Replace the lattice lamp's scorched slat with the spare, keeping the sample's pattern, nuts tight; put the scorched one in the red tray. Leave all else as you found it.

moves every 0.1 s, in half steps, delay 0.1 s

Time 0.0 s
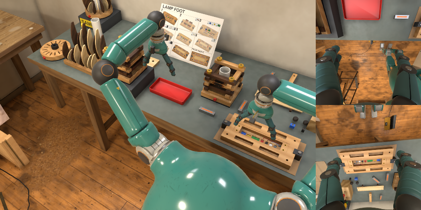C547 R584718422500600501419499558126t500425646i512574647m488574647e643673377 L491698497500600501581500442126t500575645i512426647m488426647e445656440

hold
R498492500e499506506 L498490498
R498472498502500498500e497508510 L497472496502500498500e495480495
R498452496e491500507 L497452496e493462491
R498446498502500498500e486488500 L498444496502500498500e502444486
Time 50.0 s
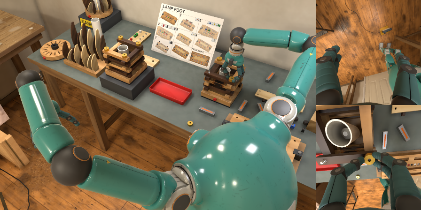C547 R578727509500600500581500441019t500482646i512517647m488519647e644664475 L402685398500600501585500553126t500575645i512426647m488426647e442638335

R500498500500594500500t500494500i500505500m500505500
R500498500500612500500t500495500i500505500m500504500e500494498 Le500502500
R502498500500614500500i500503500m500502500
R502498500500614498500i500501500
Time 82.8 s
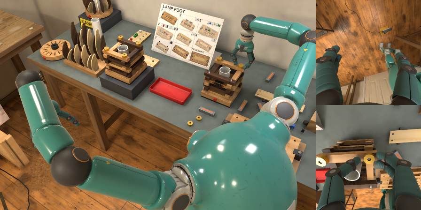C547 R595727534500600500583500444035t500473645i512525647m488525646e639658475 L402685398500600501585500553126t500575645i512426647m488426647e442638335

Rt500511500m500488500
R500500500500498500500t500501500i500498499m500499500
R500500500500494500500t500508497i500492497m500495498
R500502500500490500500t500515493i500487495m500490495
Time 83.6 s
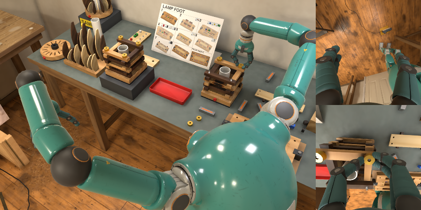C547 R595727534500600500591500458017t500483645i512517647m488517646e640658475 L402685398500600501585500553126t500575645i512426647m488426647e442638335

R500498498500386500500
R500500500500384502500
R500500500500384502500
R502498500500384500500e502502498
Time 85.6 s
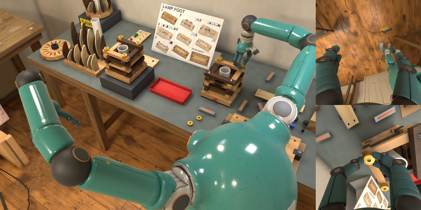C547 R596727534500600500423500436017t500482645i512516647m488516646e642663476 L402685398500600501585500553126t500575645i512426647m488426647e442638335

R496500502500384500500
R496500502500384502500
R496498500498382502500e498502502
R496500500500390500500
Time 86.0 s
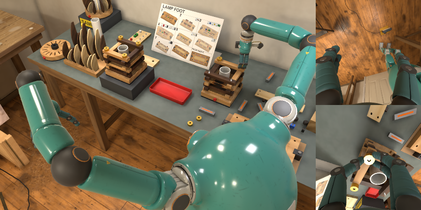C547 R595727534500600500499500400017t500482645i512516647m488516646e642663476 L402685398500600501585500553126t500575645i512426647m488426647e442638335

R498500500500432500500
R498500500500474500500
hold
hold
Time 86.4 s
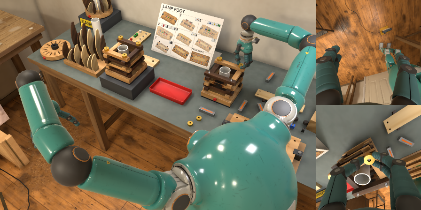C547 R595727534500600500549500413017t500483645i512516647m488516646e642664476 L402685398500600501585500553126t500575645i512426647m488426647e442638335

R498500500500500500500t500515494i500487496m500490497
R498500500500498500500t500505498i500496499m500496499
R498498500500504500500t500499500i500501500m500501500
R500498500500518500500t500498500i500502500m500502500
R500498500500556500500t500497500i500503500m500503500
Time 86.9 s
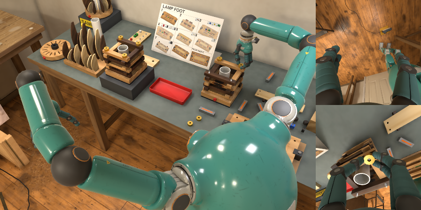C547 R595727534500600500549500413019t500481646i512518647m488518647e642664476 L402685398500600501585500553126t500575645i512426647m488426647e442638335

R500498500500594500500t500496500i500504500m500504500e500492500
R502498500502610500500t500496500i500505499m500504500
R502498500502614500500i500503499
R502504498500616498500
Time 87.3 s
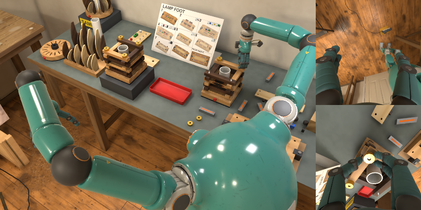C547 R595726534499600501492501400028t500477646i512522647m488522647e642663476 L402685398500600501585500553126t500575645i512426647m488426647e443637335

R502500500500616500500e498494500 Le500502500
R502500500500614500500
R500498498500614500500
R500498498500616500500
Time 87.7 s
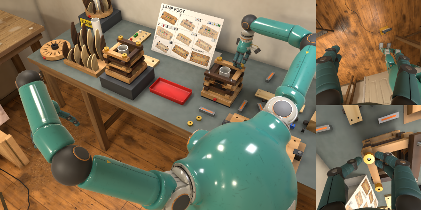C547 R595727534500600500420500441030t500476646i512523647m488523647e642662476 L402685398500600501585500553126t500575645i512426647m488426647e443638336

R502500498500616500500e497494496
R500502500500616500500
R498500500500614500500
R500500498500616498500
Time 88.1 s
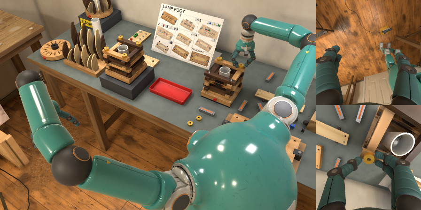C547 R595727534500600500402500522030t500476646i512523647m488523647e641661475 L402685398500600501585500553126t500575645i512426647m488426647e442638335

R500500498500616498500e498494498
R498500500500614500500
R498500500502616500500
R500502500500616498500
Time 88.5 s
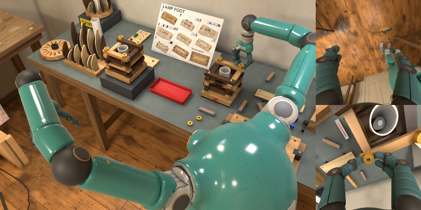C547 R595726534500600500453500588030t500476646i512523647m488523647e641661475 L402685398500600501585500553126t500575645i512426647m488426647e443637335

R500500500500614500500e494494499
R498500500502614500500
R498500500502616500500
R498500500500616500500
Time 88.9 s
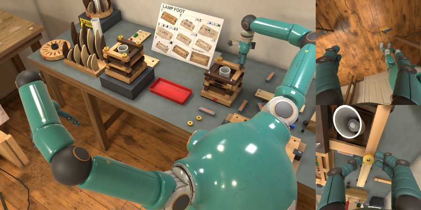C547 R595727534500600500536500593030t500476646i512523647m488523647e641660475 L402685398500600501585500553126t500575645i512426647m488426647e442638335

R500502500500616500500e494494501
R500504502500614498500
R500502502500608500500t500505500i500496500m500495500
R500502500500572500500t500512500i500488500m500487500
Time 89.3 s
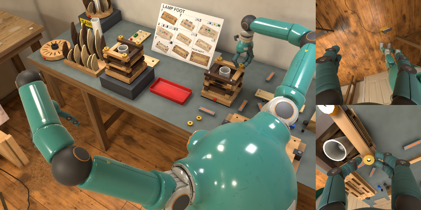C547 R595727534500600500594500533030t500476646i512523647m488523647e640659475 L402685398500600501585500553126t500575645i512426647m488426647e442638335

R500500500500534500500i500488500
Rt500505498i500496499m500496498
R500500500500490500500t500511494i500494496m500492495
R500502500500448500500t500516492i500489495m500488494e496494500
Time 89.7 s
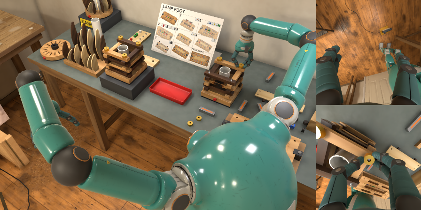C547 R595727534500600500600500499018t500482647i512517648m488517648e640659475 L402685398500600501585500553126t500575645i512426647m488426647e442638335

R500500500500408500500t500513494i500492496m500490496
R500498500500388500500t500513495i500491497m500490497
R502498500500384502500t500515494i500490497m500488496
R502498500500384502500t500517493i500488496m500486495
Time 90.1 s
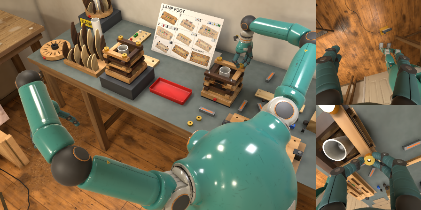C547 R595727534500600500584500554016t500483645i512516646m488516646e640659475 L402685398500600501585500553126t500575645i512426647m488426647e443638335

R502498500500382500500t500519491i500487495m500485494e502502498
R500498500500382500500
R500498502500382500500m500486495
R502498502500382502500t500519492e500500500
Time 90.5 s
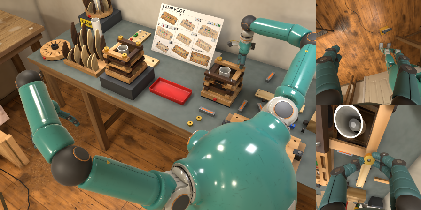C547 R595727533500600500513500599015t500483645i512516646m488516646e641661475 L402685398500600501585500553126t500575645i512426647m488426647e442638335

R500498502500384502500
R500498502500384500500
R500498502500382500500
R500498504500382500500
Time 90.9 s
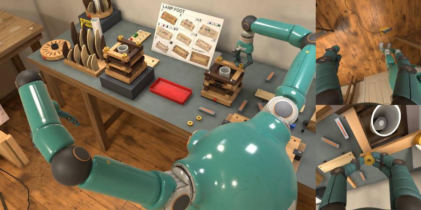C547 R595727533500600500433500574015t500483645i512516646m488516646e642661475 L402685398500600501585500553126t500575645i512426647m488426647e443638335

R500498504500382500500e496500502
R498498502500384500500
R498498502498384500500
R498498504498382500500
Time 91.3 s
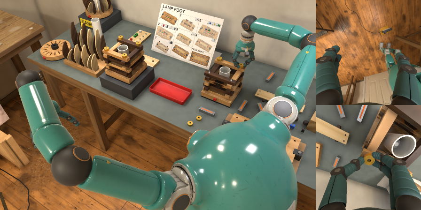C547 R596727534500600501400500497015t500483645i512516646m488516646e642662475 L402685398500600501585500553126t500575645i512426647m488426647e443638335

R498498502500382502500t500516493i500490497m500488496e496500502
R498498502500382502500t500514494i500491497m500490496
R496498502500382500500t500516493i500490496m500488495
R496498502500384500500t500514494i500491497m500489496
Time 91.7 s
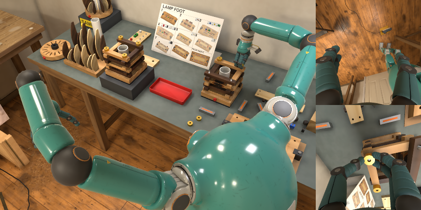C547 R595727534500600500439500421016t500483645i512516646m488516647e642663476 L402685398500600501585500553126t500575645i512426647m488426647e442638335

R496498500500384500500t500516493i500489496m500488495e498500502
R498498500500384500500t500518492i500488495m500486495
R498498500500390500500t500514494i500490496m500489496
R498498500498428500500t500505498i500497499m500496499
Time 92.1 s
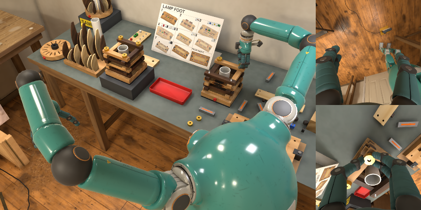C547 R595727534500600500520500402016t500484645i512516646m488516646e642663476 L402685398500600501585500553126t500575645i512426647m488426647e443637335

R498498500500470500500t500499500i500501500m500501500
Rt500498500i500502500m500502500
Rt500497500i500503500m500503500
R500500500t500496500i500504500m500504500
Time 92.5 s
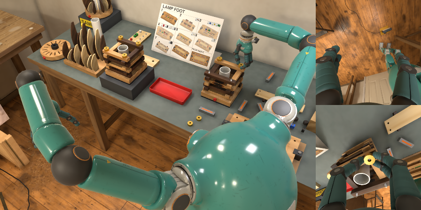C547 R595727534500600500551500414019t500482645i512518647m488518647e642664476 L402685398500600501585500553126t500575645i512426647m488426647e443638335

Rt500495500i500505500m500505500
Rm500503500
R502500500500506500500i500501500
R502498500500514500500
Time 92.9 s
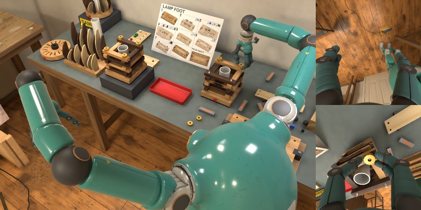C547 R595727534500600501551500414029t500477645i512523647m488523647e642664476 L402685398500600501585500553126t500575645i512426647m488426647e443638335

R500498500500546500500
R500498500500588500500e498492502
R502498500500610500500 Le498504498
R502498500500614500500e496494498
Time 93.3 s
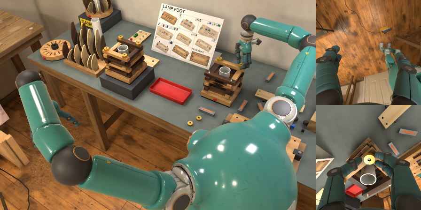C547 R595727534500600500517500402030t500476645i512523647m488523647e642663476 L402685398500600501585500553126t500575645i512426647m488426647e443637335

R502502498500614500500
R500496500502614500500
R502502498500614500500
R500500498500616500500e496496500
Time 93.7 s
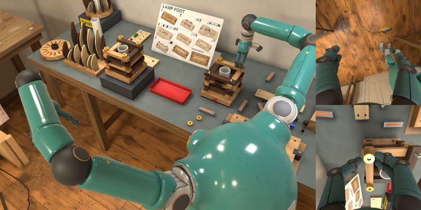C547 R595726534500600501438500422030t500476645i512523647m488523647e642663476 L402685398500600501585500553126t500575645i512426647m488426647e443638335

R500500498500616500500 Le498504500
R500500500500614500500e494492497
R502504498498616500500
R498494500502616500500
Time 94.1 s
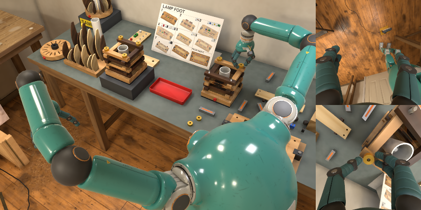C547 R596727534500600500400500496030t500476645i512523647m488523647e641662476 L402686398500600500585500553126t500575645i512426647m488426647e442638336

R500502498500616498500
R500500498500614498500
R500500500500614500500e496492498
R498500500500616500500
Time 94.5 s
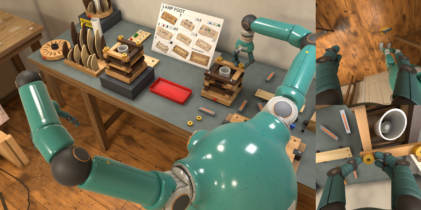C547 R595726534500600500432500573030t500476645i512523647m488523647e642662475 L402685398500600501585500553126t500575645i512426647m488426647e442638335

R498500500502616500500
R500502498500614500500
R500500500500614500500
R498500502500614498500e492492499
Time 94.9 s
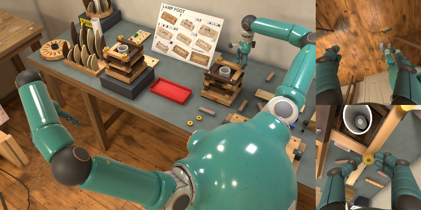C547 R595727533500600500511500599030t500476645i512523647m488523647e641661475 L402685398500600501585500553126t500575645i512426647m488426647e442638335

R498502502500614498500
R498500500502616500500
R500502500502616500500e498494498
R500502502500612500500t500502500i500498500m500497500
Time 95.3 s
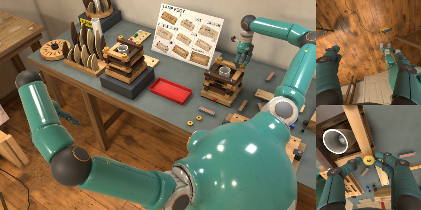C547 R595727534500600500583500556030t500476645i512523647m488523647e641660475 L402685398500600501585500553126t500575645i512426647m488426647e442638335

R500502502500582500500t500511500i500489500m500488500
R500502500500542500500t500512500i500488500
Rt500504499i500497499m500496499
R500500500500496500500t500508495i500495497m500492495
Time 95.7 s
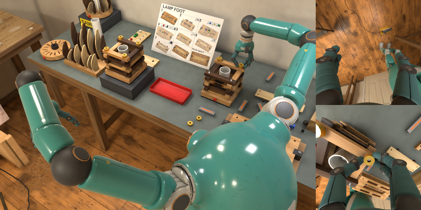C547 R595727534500600500600500500019t500482646i512517647m488518648e640659475 L402685398500600501585500553126t500575645i512426647m488426647e442638335

R500502500500456500500t500516492i500490495m500486493
R500500500500414500500t500517492i500489495m500485494
R500498498500390500500t500518492i500488495m500484494e502502498
R500498498500384500500i500488496
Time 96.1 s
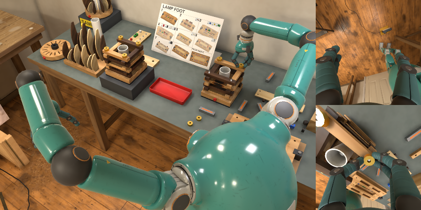C547 R595727534500600500595500531017t500482645i512516646m488517646e640660475 L402685398500600501585500553126t500575645i512426647m488426647e442638335

R500498498500384500500t500514495i500492498m500487496
R502498500500384500500t500512495i500493498m500489496e500500500
R502498500498384500500
R502498500498382500500t500514495i500492497m500488496
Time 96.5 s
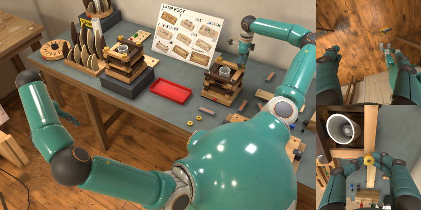C547 R595727534500600501538499592017t500482645i512515646m488517646e641660475 L402685398500600501585500553126t500575645i512426647m488426647e442638335

R502498500500382502500
R502498500500384502500
R502498502500384500500t500516493i500491496m500487495e498498498
R502498502500384500500i500491497
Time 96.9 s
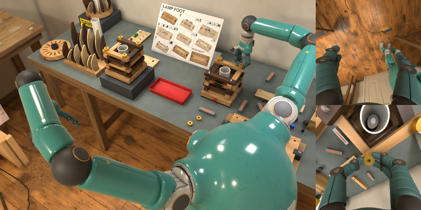C547 R595727533500600500454499589017t500482645i512515646m488517647e642662475 L402685398500600501585500553126t500575645i512426647m488426647e442638335

R502498502500384500500
R502498504498382500500t500517492i500490496m500485494
R500498504498382500500t500518492i500489496
R500498504500382500500e496498502
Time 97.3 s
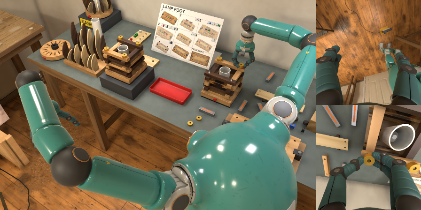C547 R596727534500600500402500522017t500483645i512516646m488517646e642662476 L402685398500600501585500553126t500575645i512426647m488426647e442638335

R498498504500384502500
R498498504500384502500
R498498504500382500500
R498498502500382500500e498502502
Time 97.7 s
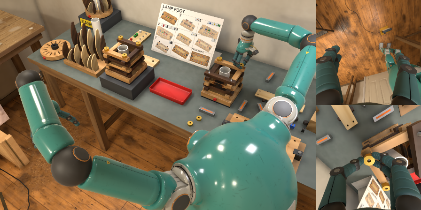C547 R596727534500600500420500440017t500483645i512515646m488517646e642663476 L402685398500600501585500553126t500575645i512426647m488426647e442638335

R496498502500384500500
R496498502500384502500
R496498502500382502500e498502500
R496498500500386500500t500515494i500490496m500486495
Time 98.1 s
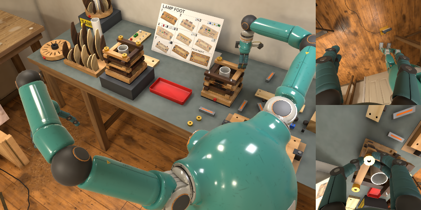C547 R595727534500600500495500400017t500483645i512516646m488517646e642664476 L402685398500600501585500553126t500575645i512426647m488426647e442638335

R496498500500420500500t500506498i500496499m500494499
R498498500500464500500t500499500i500501500m500501500
Rt500498500i500502500m500502500
Rt500497500i500503500m500503500
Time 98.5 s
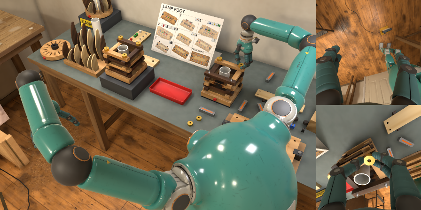C547 R595727534500600500550500414019t500482645i512517646m488518647e642664476 L402685398500600501585500553126t500575645i512426647m488426647e442638335

Rt500496500i500503500m500503500
hold
Rt500499500
R500500500500504500500t500499500i500502500
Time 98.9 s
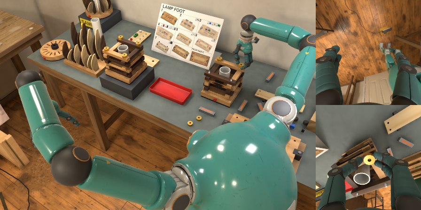C547 R595727534500600500551500414026t500478645i512520647m488522647e642664476 L402685398500600501585500553126t500575645i512426647m488426647e442638335

R500500500500510500500t500499500i500502500m500501499
R502498500500542500500i500502500
R502498500500584500500t500499500m500501500e500494498
R502498500500608500500
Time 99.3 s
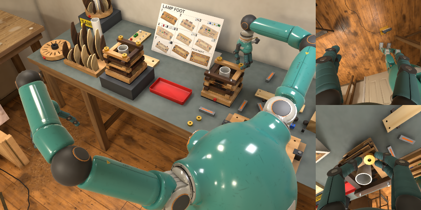C547 R595727534500600500538500407029t500477645i512522647m488522646e642664476 L402685398500600501585500553126t500575645i512426647m488426647e442638335

R500498500500614500500
R502502500500616500500
R500498500500614500500e498492498 Le500502500
R500498498500616498500
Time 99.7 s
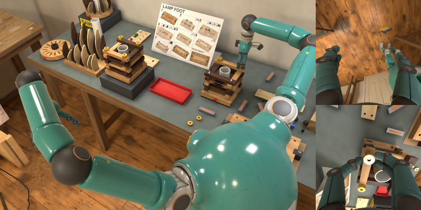C547 R595726534500600500457500410030t500476645i512523647m488523647e642663476 L402685398500600501585500553126t500575645i512426647m488426647e443637336

R500498498500616498500
R502498498502616500500
R502502498500616500500e498496498
R500502498500614500500
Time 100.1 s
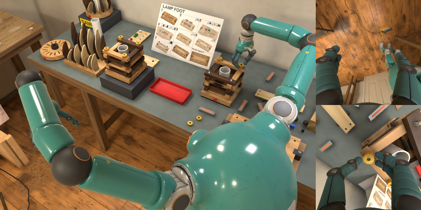C547 R595726534500600500404500473030t500476645i512523647m488523647e642662476 L402685398500600501585500553126t500575645i512426647m488426647e443637335

R498498500500614500500
R500500500500616500500
R500500500500616498500e496494498
R500500500500616498500 Le496506498
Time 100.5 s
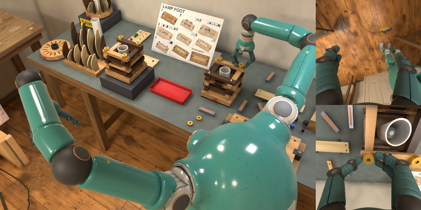C547 R595726534500600500417500555030t500476645i512523647m488523647e642662476 L402685398500600501585500553126t500575645i512426647m488426647e443637335

R498498500502614500500e496492498
R498502498500614500500
R498494500502614500500
R500502500500616498500
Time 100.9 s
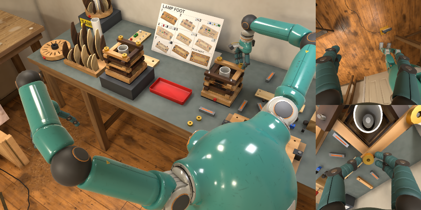C547 R595726534500600500487500599030t500476645i512523647m488523647e641660475 L402685398500600501585500553126t500575645i512426647m488426647e442638335

R498502500500616500500e494494501
R498502500500616500500
R500500502502614500500
R500504502500614498500
